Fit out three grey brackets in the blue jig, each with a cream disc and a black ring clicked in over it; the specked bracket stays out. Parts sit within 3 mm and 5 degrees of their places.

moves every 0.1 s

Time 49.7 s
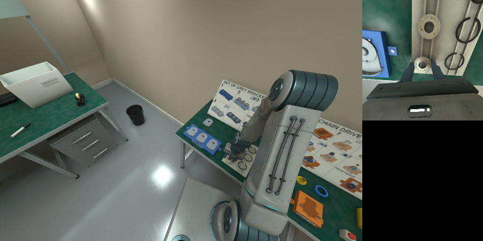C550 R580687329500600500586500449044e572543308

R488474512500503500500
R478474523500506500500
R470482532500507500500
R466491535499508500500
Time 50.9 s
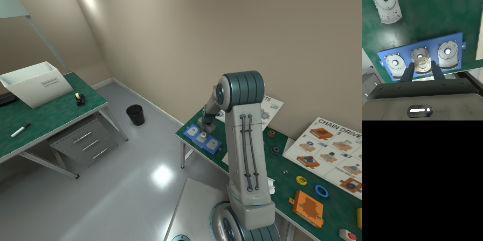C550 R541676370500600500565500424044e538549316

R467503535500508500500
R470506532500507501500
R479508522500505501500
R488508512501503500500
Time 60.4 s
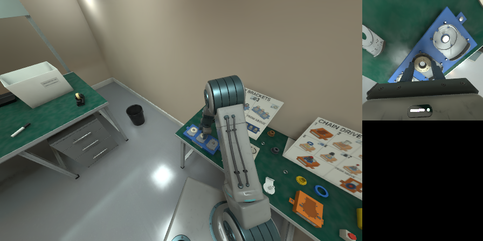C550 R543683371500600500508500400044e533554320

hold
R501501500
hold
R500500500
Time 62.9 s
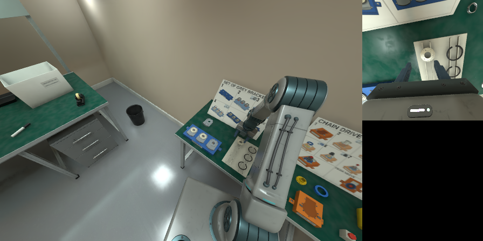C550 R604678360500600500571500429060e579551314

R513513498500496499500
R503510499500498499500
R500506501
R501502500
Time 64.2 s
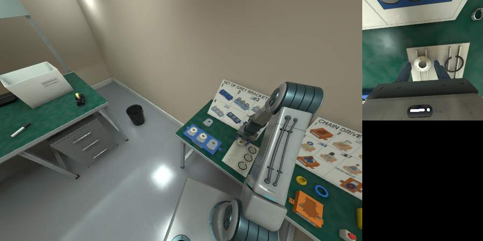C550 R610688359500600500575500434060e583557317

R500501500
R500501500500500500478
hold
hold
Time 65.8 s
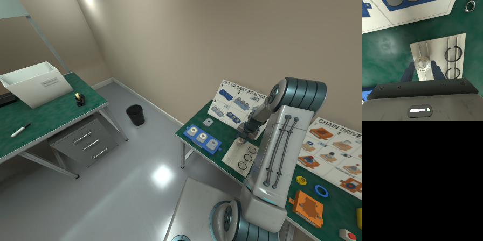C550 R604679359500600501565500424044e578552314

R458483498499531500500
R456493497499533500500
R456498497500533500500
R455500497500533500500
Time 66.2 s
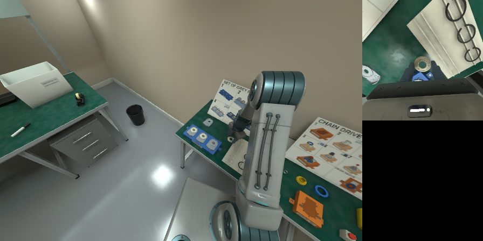C550 R585676358500600500522500403044e562546314

R455500497500534500500
R456501498500533500500
R457503498500532500500
R460505497499530500500
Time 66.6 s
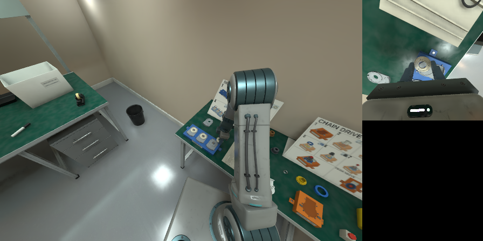C550 R566677357500600500474500403044e546545314

R470507497499523500500
R482509499500514500500
R493508500
R498505500500502501500
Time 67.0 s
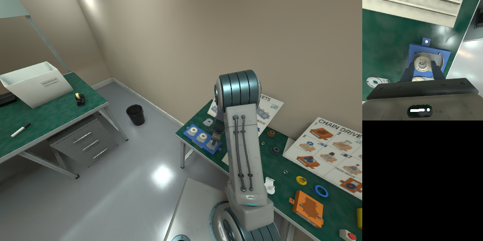C550 R560680357500600500457500410044e538548315

R500502500
R500501500500500500500
R500500500
hold
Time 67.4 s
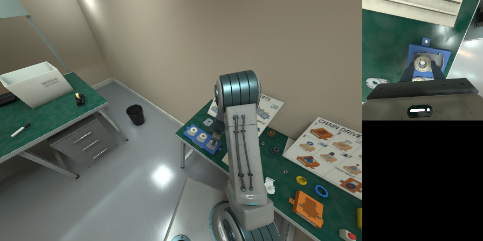C550 R560681357500600500457500410044e538548315

hold
R500504500
R499509500500501500500
R499508501
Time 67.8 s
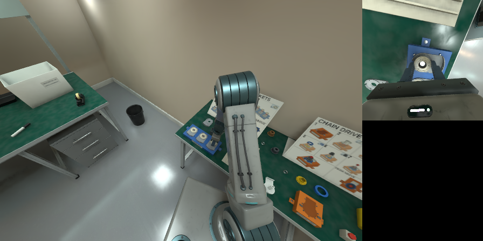C550 R559683357500600499456499410044e538549316

R500505501
hold
hold
hold
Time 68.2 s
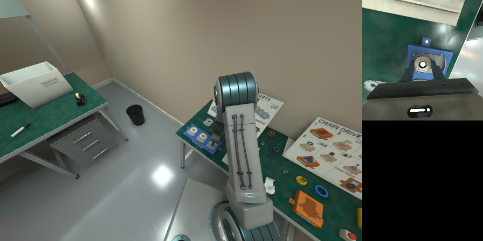C550 R559684357500600500456500410044e538550317

R500500499501500500510
R500500499500500500509
R500500500500500500500
hold
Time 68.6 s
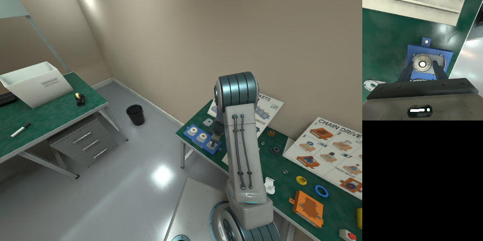C550 R559684357500600500456500410053e539550317

hold
hold
R502490498500498500500
R506481494500494500500
R517480483500484500500
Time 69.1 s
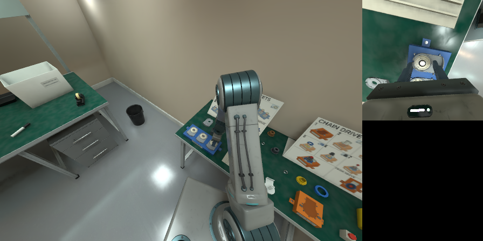C550 R560681356500600500458500409053e539547314

R529486471500473500512
R535493466500468500500
R535497465500466500500
R534499465500466500500
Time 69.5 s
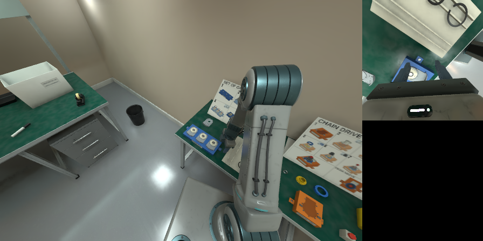C550 R574676343500600500502500400065e554540307

R534499466500467500500
R535500465500467500500
R535502466500467500500
R534505467500467500500
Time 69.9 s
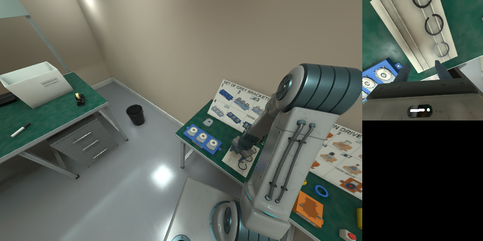C550 R587676329500600501544501410065e571537300

R531509469499470500500
R521513478499479500500
R511514489500489500500
R504511496500496500500
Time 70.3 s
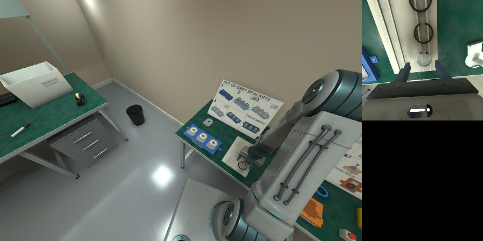C550 R598681318500600500575500434065e583539297

R501506499
R500503500
R500501500
hold
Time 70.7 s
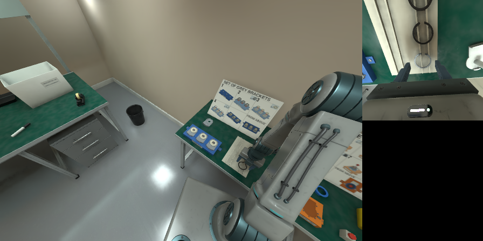C550 R598683318500600500575500434065e584540298

hold
hold
R500502500500505500500
R500505500500509500500
R500509500500510500500
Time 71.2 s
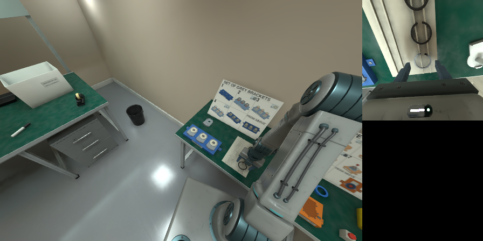C550 R598684318500600500571500429065e584541299

R501511500500509500500
R500510500500506500500
R500506500
hold
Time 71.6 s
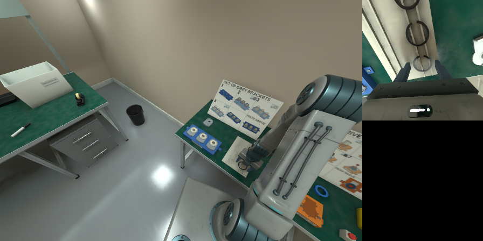C550 R598688318500600500564500423065e586544302

hold
R500500500500500500480
hold
hold
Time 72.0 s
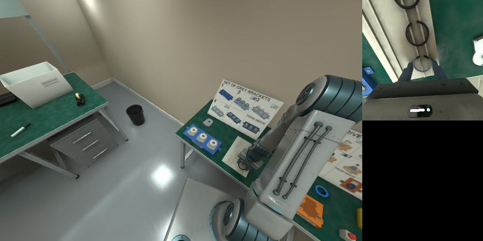C550 R598688318500600500564500423051e586544302

hold
hold
R500500500500500500493
R500500500500500500504
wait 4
R500490500
R497480502
R487474512500498500500
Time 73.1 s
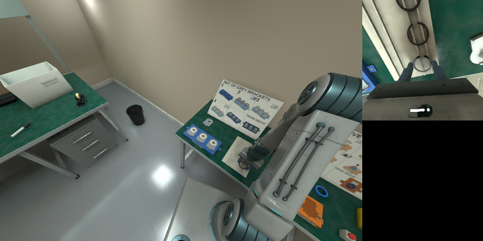C550 R598684318500600500564500423051e583541299

R476474524500497500500
R468482532500496500500
R464491535500496500500
R463498537500496500500
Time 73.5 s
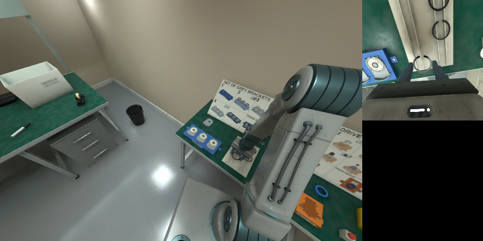C550 R586676330500600500568500427051e569537300

R463500537500496500500
R463500537500495500500
R463501537500495500500
R464503535500496500500
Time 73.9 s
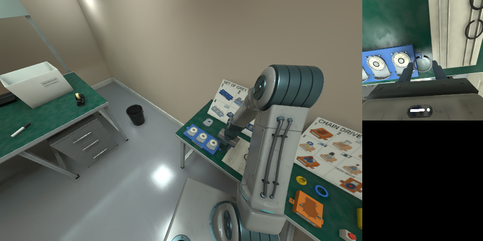C550 R572676345500600500572500431051e557540307

R467506531500496501500
R477508522
R488509513501499500500
R495507505
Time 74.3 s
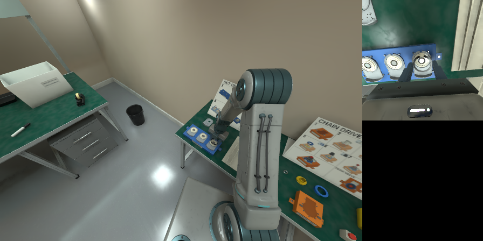C550 R560679356500600499575500434051e551545313

R499505502
hold
hold
hold
hold
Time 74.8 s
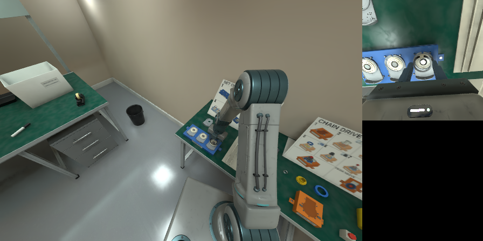C550 R559681357500600500575500434051e551546314

hold
R501504499
R501509498
R501509499
R501505500
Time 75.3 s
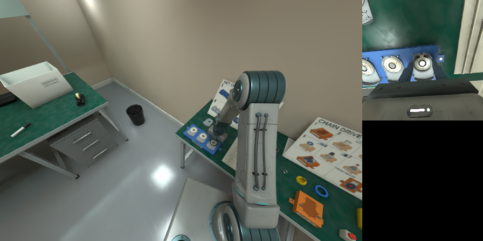C550 R560683357500600500576500434051e552547316

R500502500
hold
hold
hold
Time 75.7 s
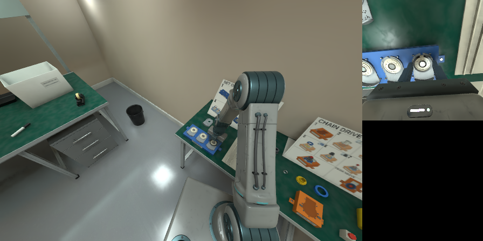C550 R560684357500600500576500434051e552548316

R500500500500499500510
R500500500500499500507
hold
hold
hold
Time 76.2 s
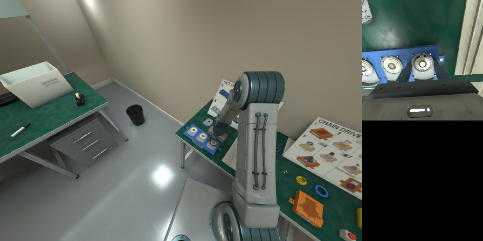C550 R559684357500600500576500435058e552548316

R501498500
R501496500
hold
hold
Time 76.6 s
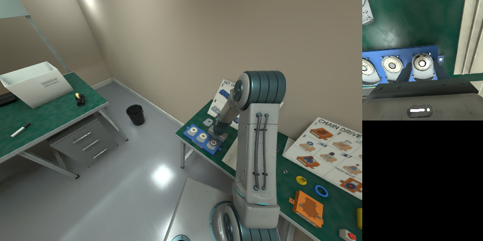C550 R560683357500600500576500435058e552547316

R500500500500500500482
hold
hold
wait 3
R500502500
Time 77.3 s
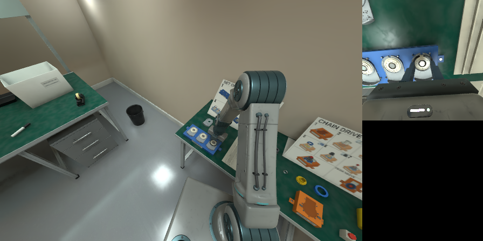C550 R560683357500600500576500435040e552547316

R500504500
R500506500
R500507500
R500509500
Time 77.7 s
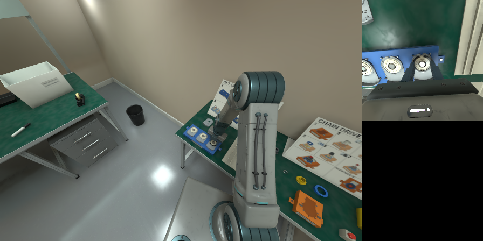C550 R560684357500600501576500435040e552548317

R500511500
hold
hold
R499499500
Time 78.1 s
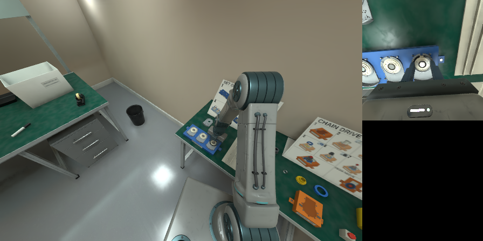C550 R560684357500600500576500435040e552548317

R502489498
R518480491
R535477483500501500525
R546486478
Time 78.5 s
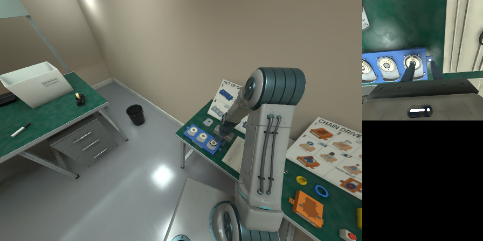C550 R569677352500600500576500435057e556543311

R548494476
R549499476
R550500475500501500500
R551500476
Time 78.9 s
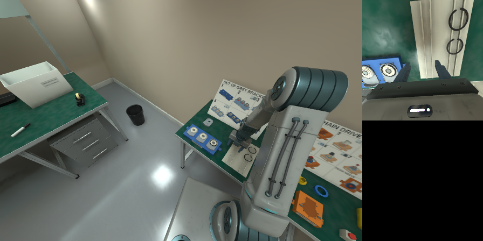C550 R591676341500600500575500434065e570540305

R550501476
R548506477
R543511479500501500500
R529514485
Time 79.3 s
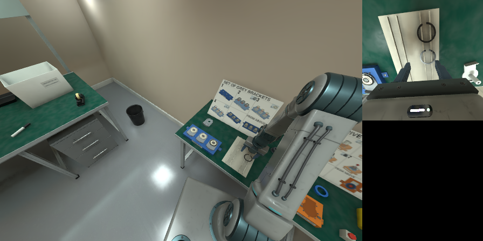C550 R610679332500600500574500433065e584542301

R515514492
R505511498
R501507500
hold
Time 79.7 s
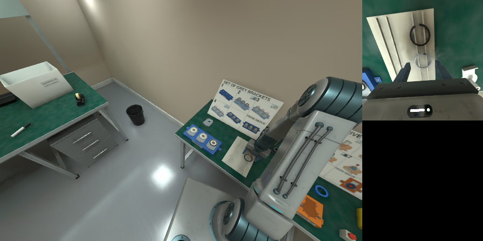C550 R612683331500600500574500433065e588545302

hold
hold
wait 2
R500507499500499500500
R501513499
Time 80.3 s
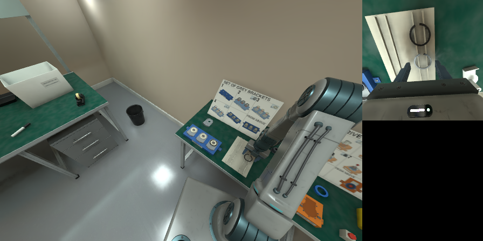C550 R612685330500600500575500434065e589546303

R501513500500499500500
R500507500
R499503500
R500501500
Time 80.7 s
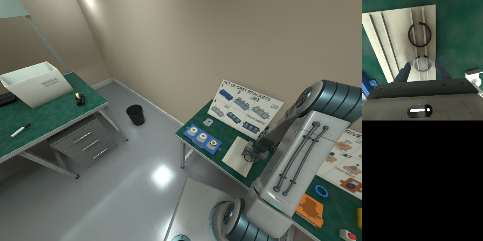C550 R612688330500600500575500434065e590549304

hold
R500500500500500500480
hold
hold
hold
R500500500500500500493
R500500500500500500504
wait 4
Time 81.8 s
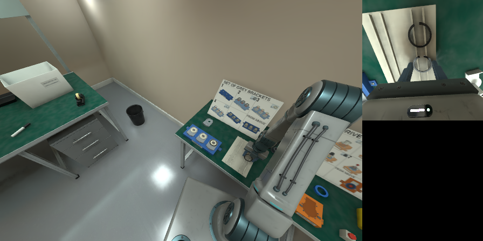C550 R612688330500600500575500434051e590549304

R500490500
R497479502
R484473509
R470474517
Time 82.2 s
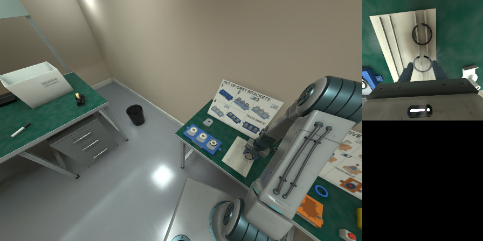C550 R609681332500600500575500434051e585544302

R460482523
R455492525
R454498527
R454500527
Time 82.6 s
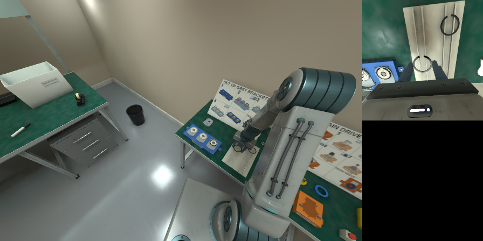C550 R591676343500600500575500434051e571541305

R454500526
R454500526
R454500527
R453500527
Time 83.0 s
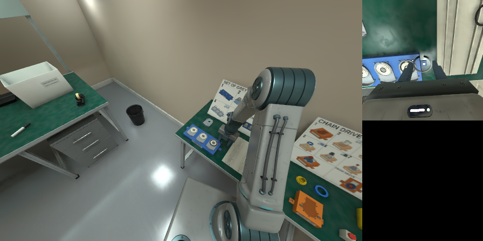C550 R572676354500600500575500434051e558543311

R453500527
R454501526
R457503525
R460505523
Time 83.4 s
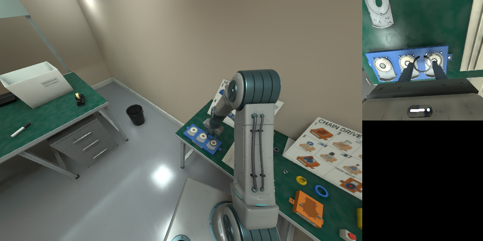C550 R552677366500600500575500434051e546547315

R471507517
R483508510
R494507504
R499505501
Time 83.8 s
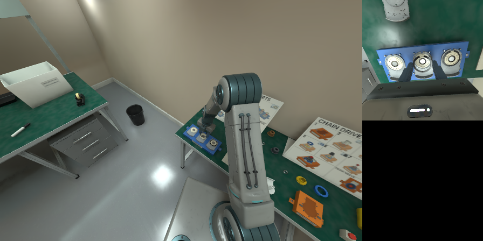C550 R543680371500600500575500434051e541551318

R500502500
hold
hold
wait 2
R501505499
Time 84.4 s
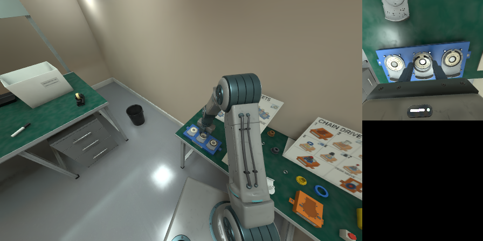C550 R543681371500600500575500434051e541551319

R501509499
R500509499
R500505500
R500502500
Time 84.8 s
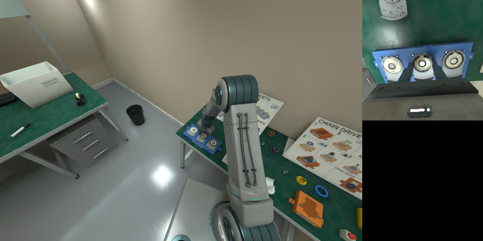C550 R544684370500600500575500434051e541553320

R500501500
hold
hold
R500500500500499500510
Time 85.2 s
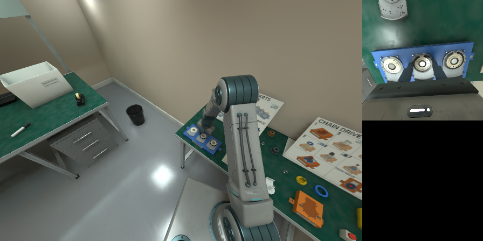C550 R543684370500600500575500434051e541553321

R500500500500500500507
hold
R500499500500500500500
hold
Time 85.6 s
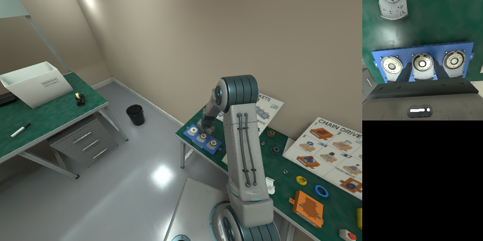C550 R543684370500600500576500435058e541553320

R501498500
R501497500
hold
R500499500
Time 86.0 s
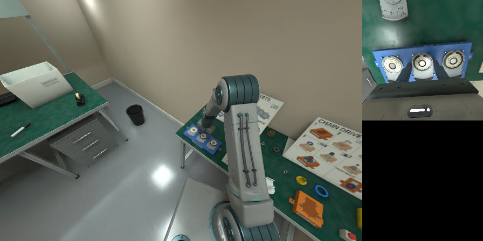C550 R544683371500600500576500435058e541553320

R500500500500500500482
hold
hold
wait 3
R500502500
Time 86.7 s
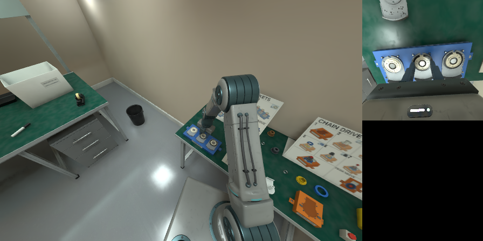C550 R544683371500600500576500435040e541553320

R500504500
R500506500
R500506500
R500509500
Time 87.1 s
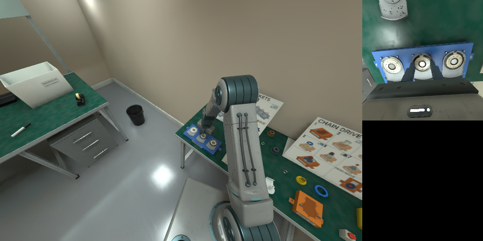C550 R544684371500600501576500435040e541553321

R500511500
hold
hold
R500499500
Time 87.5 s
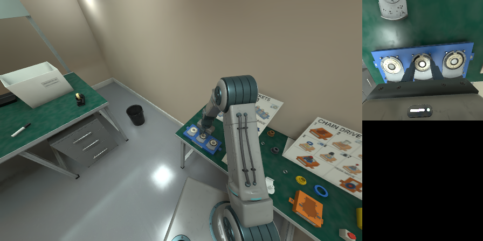C550 R544684371500600500576500435040e541554322

R504488499
R520479494500499500500
R539478487500498500525
R550487484500497500500
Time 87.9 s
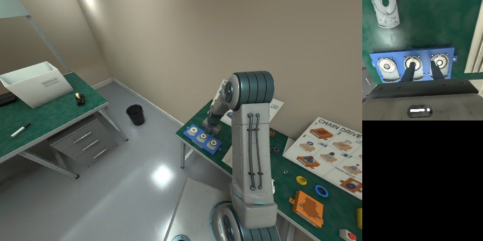C550 R552677368500600500576500436041e546548317

R553495483500497500500
R554499483500497500500
R554500482500497500500
R554500482500497500500
